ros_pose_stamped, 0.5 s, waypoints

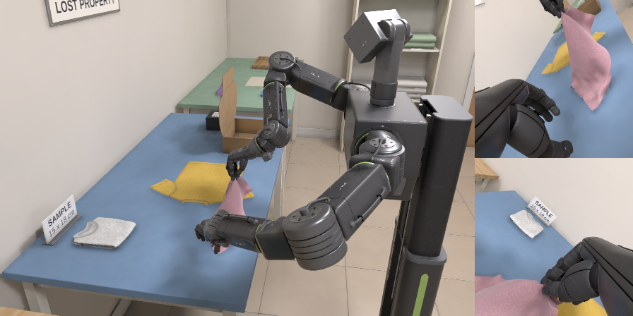R 467 -66 202, 21 0 -98, 98 -1 21, 0, tips 12 35 105, 19 42 105, 3 42 106, -11 38 102, -23 40 92. L 480 184 119, 12 -22 -97, -48 84 -25, 35, tips 12 -16 104, 18 -63 105, 3 -64 106, -11 -63 102, -23 -65 92. Base. Camera 247 1091 821, 16 -89 -42, -98 -17 -1
right_pose: {position: {x: 0.4671, y: -0.0663, z: 0.2015}, orientation: {x: 0.706, y: 0.700, z: 0.073, w: 0.075}}
right_gripper: {position: 0.0000}
right_thumb: {thumb_x: 0.0116, thumb_y: 0.0351, thumb_z: 0.1050}
right_index: {index_x: 0.0186, index_y: 0.0416, index_z: 0.1054}
right_middle: {middle_x: 0.0029, middle_y: 0.0416, middle_z: 0.1060}
right_ring: {ring_x: -0.0107, ring_y: 0.0384, ring_z: 0.1017}
right_little: {little_x: -0.0235, little_y: 0.0400, little_z: 0.0921}
left_pose: {position: {x: 0.4804, y: 0.1844, z: 0.1194}, orientation: {x: -0.254, y: 0.959, z: -0.124, w: 0.032}}
left_gripper: {position: 0.0350}
left_thumb: {thumb_x: 0.0122, thumb_y: -0.0156, thumb_z: 0.1042}
left_index: {index_x: 0.0178, index_y: -0.0628, index_z: 0.1049}
left_middle: {middle_x: 0.0030, middle_y: -0.0636, middle_z: 0.1058}
left_ring: {ring_x: -0.0106, ring_y: -0.0634, ring_z: 0.1024}
left_little: {little_x: -0.0230, little_y: -0.0654, little_z: 0.0916}
base: {forward: 0.0000, left: 0.0000, turn_left: 0.000}

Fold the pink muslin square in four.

right_pose: {position: {x: 0.4669, y: -0.0664, z: 0.2016}, orientation: {x: 0.706, y: 0.700, z: 0.074, w: 0.075}}
right_thumb: {thumb_x: 0.0183, thumb_y: 0.0724, thumb_z: 0.0820}
right_index: {index_x: 0.0145, index_y: 0.0203, index_z: 0.0936}
right_middle: {middle_x: 0.0045, middle_y: 0.0302, middle_z: 0.0992}
right_ring: {ring_x: -0.0107, ring_y: 0.0382, ring_z: 0.1016}
right_little: {little_x: -0.0234, little_y: 0.0403, little_z: 0.0920}
left_pose: {position: {x: 0.4794, y: 0.1840, z: 0.1164}, orientation: {x: -0.233, y: 0.964, z: -0.128, w: 0.030}}
left_gripper: {position: 0.0351}
left_thumb: {thumb_x: 0.0117, thumb_y: -0.0150, thumb_z: 0.1042}
left_middle: {middle_x: 0.0025, middle_y: -0.0638, middle_z: 0.1059}
base: {forward: 0.0000, left: 0.0001, turn_left: 0.000}
